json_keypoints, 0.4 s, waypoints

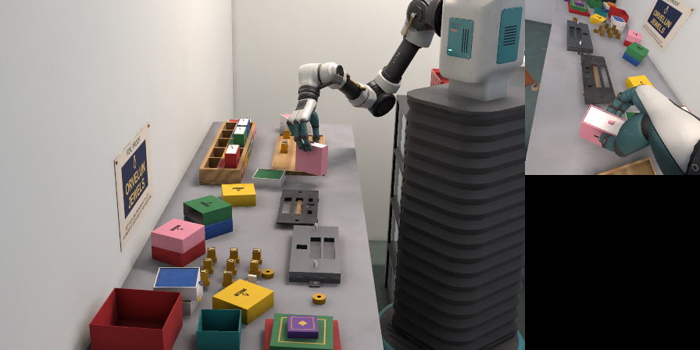R 423 -229 121, -8 29 -95, 95 30 1, 31, tips 15 24 124, 24 70 125, 6 70 125, -10 42 57, -22 42 51. Base. Camera 1688 1305 738, -54 -77 -34, -82 58 0
{"arm": {"points": [433.1, -264.2, 235.6, 398.7, -237.1, 121.0, 447.4, -221.7, 121.4], "thumb": [15.3, 23.9, 124.2], "index": [23.9, 69.9, 125.3], "middle": [6.3, 70.0, 125.0], "ring": [-10.2, 41.6, 56.6], "little": [-21.8, 41.8, 51.0]}, "base": [0.0, 0.0, 0.000]}

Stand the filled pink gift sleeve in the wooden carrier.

{"arm": {"points": [455.0, -356.5, 278.5, 439.1, -325.6, 162.2, 474.9, -321.3, 164.1], "thumb": [16.3, 37.9, 121.1], "index": [22.6, 63.7, 123.2], "middle": [5.9, 64.4, 123.3], "ring": [-10.2, 43.6, 55.6], "little": [-21.5, 41.9, 50.5]}, "base": [-0.1, -0.1, 0.000]}
